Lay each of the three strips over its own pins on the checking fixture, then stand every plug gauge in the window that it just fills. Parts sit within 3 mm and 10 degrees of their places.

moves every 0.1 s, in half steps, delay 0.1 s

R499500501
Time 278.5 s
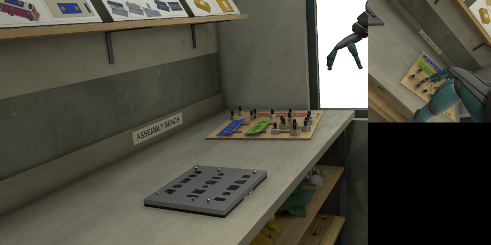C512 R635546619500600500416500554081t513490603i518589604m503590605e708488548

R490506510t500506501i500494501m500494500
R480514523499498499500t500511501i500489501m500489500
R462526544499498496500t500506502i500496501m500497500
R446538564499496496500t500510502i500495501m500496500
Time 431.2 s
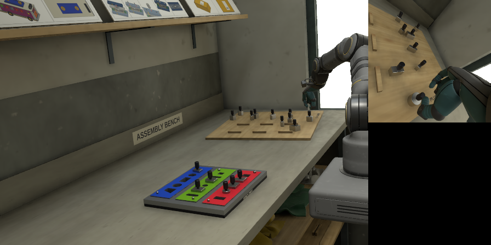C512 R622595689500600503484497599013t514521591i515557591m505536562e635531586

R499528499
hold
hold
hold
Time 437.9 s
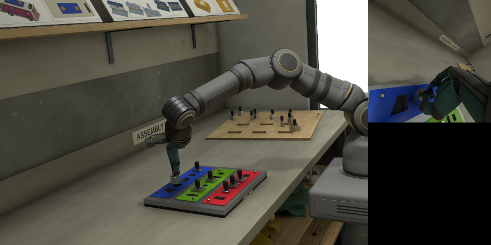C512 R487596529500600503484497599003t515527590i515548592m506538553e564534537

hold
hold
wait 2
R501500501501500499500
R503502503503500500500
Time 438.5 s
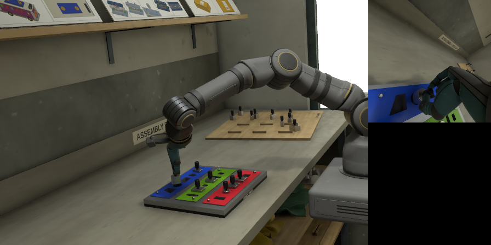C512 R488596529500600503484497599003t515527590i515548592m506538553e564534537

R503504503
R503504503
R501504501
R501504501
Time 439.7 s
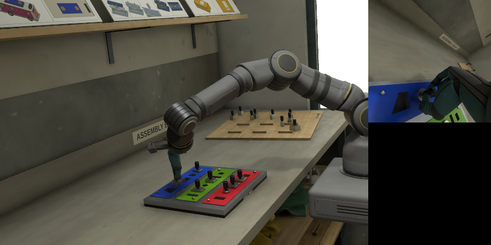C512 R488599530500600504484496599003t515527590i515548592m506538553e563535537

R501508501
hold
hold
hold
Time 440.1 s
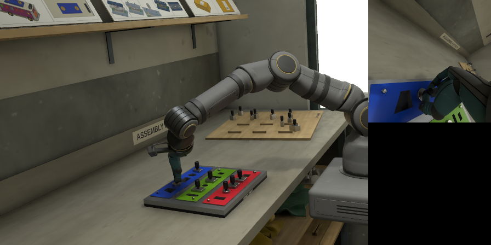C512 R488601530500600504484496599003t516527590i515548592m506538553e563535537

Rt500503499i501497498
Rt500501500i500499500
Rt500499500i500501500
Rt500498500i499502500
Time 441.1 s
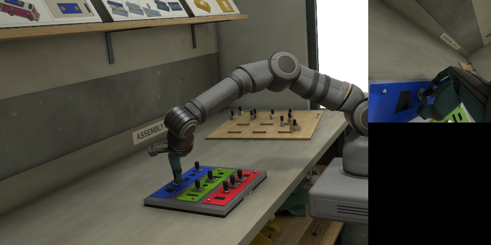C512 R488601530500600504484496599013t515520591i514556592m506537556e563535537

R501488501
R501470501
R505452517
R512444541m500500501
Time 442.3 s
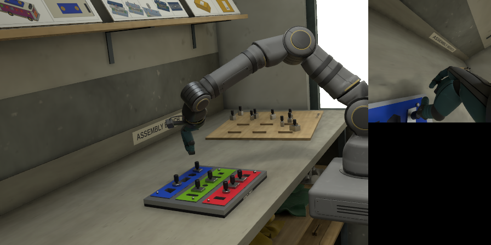C512 R499592563500600503479497598013t514521591i514557592m506537562e579520553

R548500651500494500500e552482542
R548500651500494500500
R548500651500494500500
R550500652500494500500
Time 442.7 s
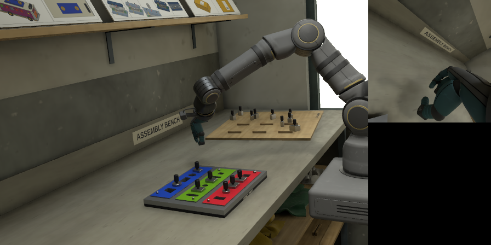C512 R506592588500600503476497597013t514521591i514557592m506537562e588516559

R548500654499494501500
R548500654499494501500
R548502654499494501500e529520553
R548500651501494501500e526526558
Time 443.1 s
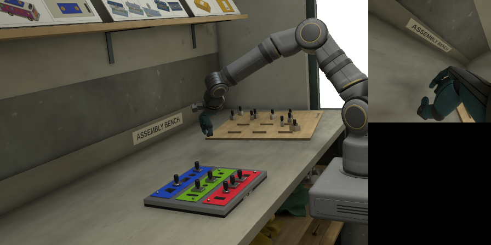C512 R514592613500600503472498596013t514521591i514557592m506537562e594516566

R547502649501494501500
R546500642501494501500
R542500629
R535500611500496500500
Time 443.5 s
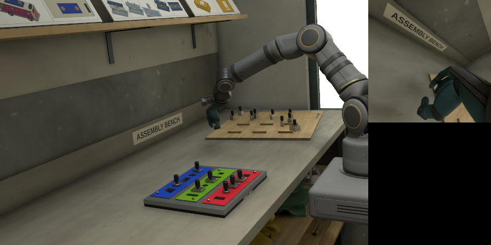C512 R522592637500600502469498595013t514521591i514557592m506537562e598521575

R526500581
R515500547
hold
R503500506501500501500
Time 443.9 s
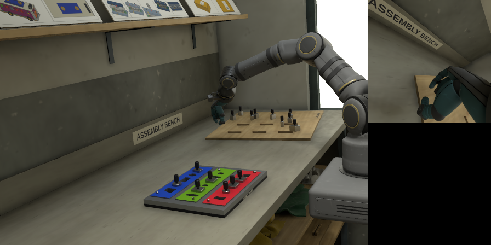C512 R526592651500600502467498595013t514521591i514557592m506537562e599527582

hold
hold
hold
hold
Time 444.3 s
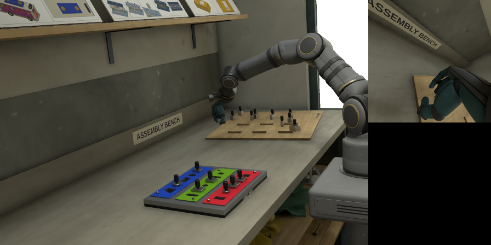C512 R527592653499600503468497595013t514521591i514557592m506537562e599527582

hold
R499500499
R497500497
hold
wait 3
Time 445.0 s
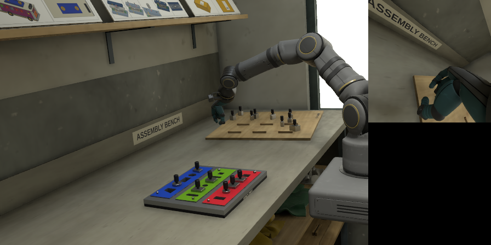C512 R527593652499600503467497595013t514521591i514557592m506537562e599527582

B500494500
B500484500
B500472500
B500461500
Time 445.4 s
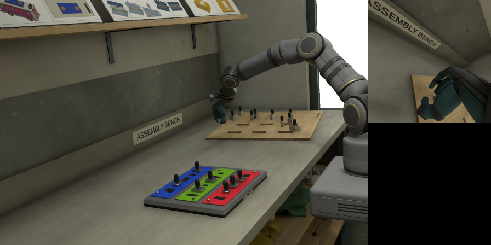C512 R528592656499600503467497595013t514521591i514557592m506537562e600527584

B500451500
B500442500
B500436499
B500432499
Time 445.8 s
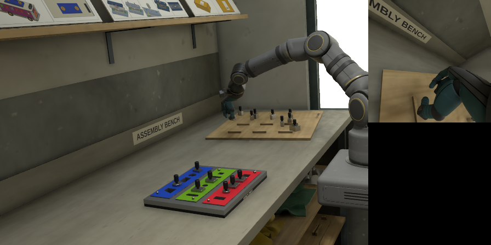C512 R538592671499600503468497595013t514521591i514557592m506537562e610527600

B500430500
B500431500
B500433500
B500438500
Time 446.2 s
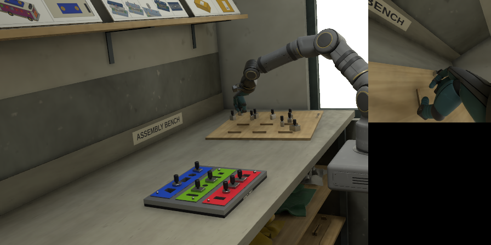C512 R554593699499600503468497595013t514521591i514557592m506537562e625527624

B500444500
B500453500
B500463500
B500474500
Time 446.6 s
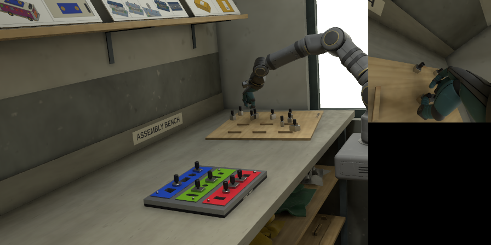C512 R566593717499600502468497595013t514521591i514557592m506537562e637527644

B500486500
hold
hold
hold
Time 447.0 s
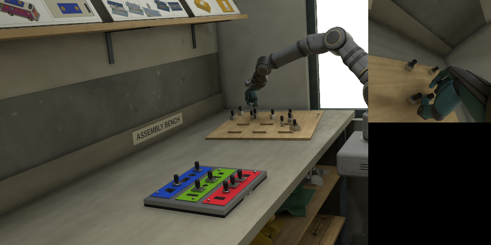C512 R568593722499600503468497595013t514521591i514557592m506537562e640527651

hold
R500502500
R500510500
R499522499
R500532500
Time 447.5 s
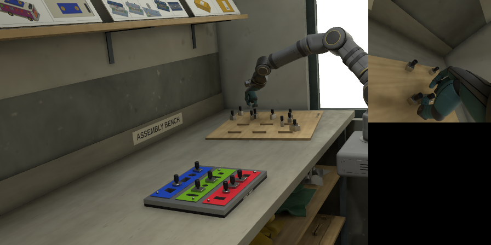C512 R568593721499600503468497595013t514521591i514557592m506537562e640527650

R500536500
R501534501
R500526500
R500516500
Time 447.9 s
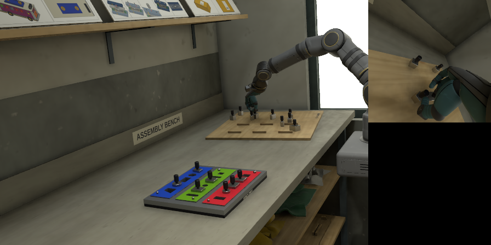C512 R568598721499600503468497595013t514521591i514557592m506537562e639528651

R500508500
hold
hold
hold
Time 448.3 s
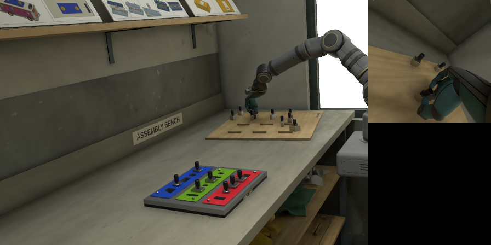C512 R568601721499600503468497595013t514521591i514557592m506537562e639529651

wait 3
R501500501
hold
hold
Rt501505500i501495500
hold
Rt500505500i500495500
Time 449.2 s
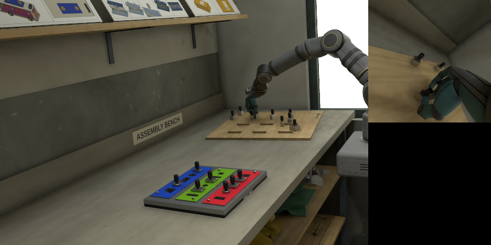C512 R568601722499600503468497595010t515523591i515555592m506537562e639529652

R500498500i500495500
Ri501495500
Rt500501500i501495500
Rt500498499i500499499
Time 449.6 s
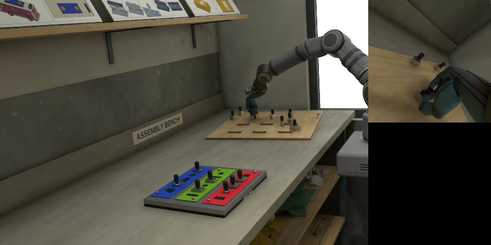C512 R568601721499600503468497595004t514526591i515550592m506537562e639529651

Rt500501498i500498498m500500499
Rt501504497i501497497m500500497
Rt501506498i501495498
R500488500t501505498i501496498m500500497
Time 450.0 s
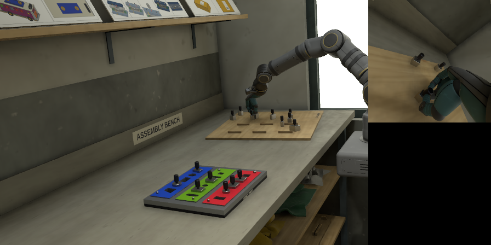C512 R568601721499600503468497595004t515526590i516548591m506537561e639529651

R500468500t501506498i501495498m500500497
R499438496500498500500
R496412484i501494498m500500497
R488410453500492500500i500494498
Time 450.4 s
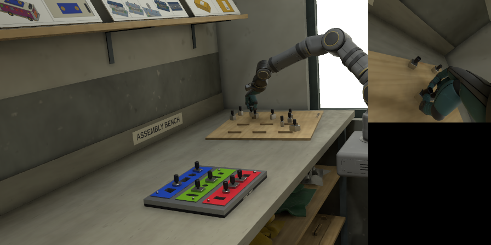C512 R568595721499600503467497594003t515527590i516548591m506537557e639528651

R476432412500488500500m500500498e519450456
R465460372499482499500m500500498
R458482351499478499500i501495498m500500498
R456494342499476499500i501494497m500500498
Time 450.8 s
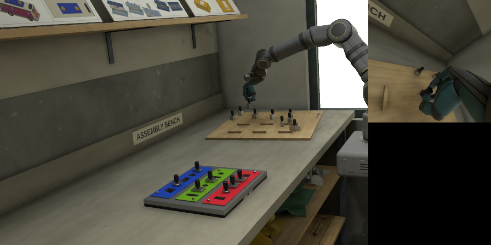C512 R564584707499600503461497592003t515527590i515548592m506537555e642520644

R456500342499476499500m500501498
R456500342500476500500
R457500341500476500500e499474448
R457500341497476500500
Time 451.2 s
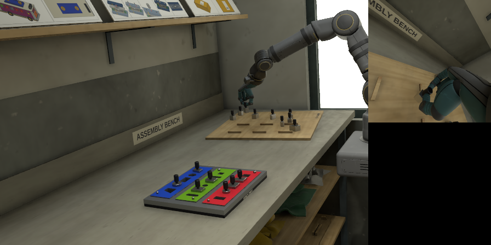C512 R558584684499600503450497587003t515527590i515547592m506538553e642513634

R457500341497476500500
R456500342499478499500i501495497
R454500341499476499500t500503499i500497498
R456500342499478499500t500502499i500498499m500499502
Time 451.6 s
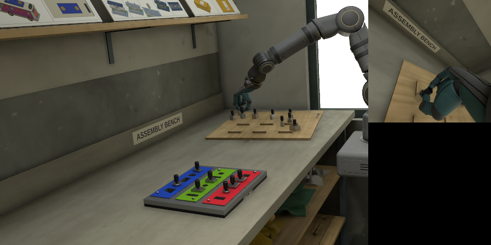C512 R550584658498600502439497579003t515527590i515547592m506538552e642510626

R456500342500476500500t500503499i500497499
R456500342500476500500i501496498e466510485
R456500342500476500500i501497498
R456500342497476500500t501504499i501496498
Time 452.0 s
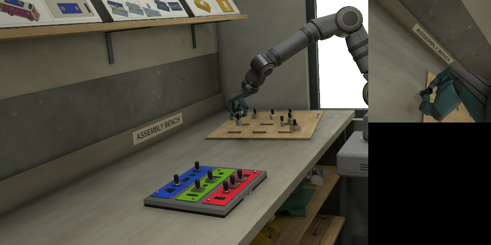C512 R542584629499600503428497569003t515526590i515548592m506537554e637510621

R456500342499476501500t501505498
R456500342499476501500i501495498m500501499
R456500342500476500500t501506497i501495497
R457500344500476500500i501494497e427540468
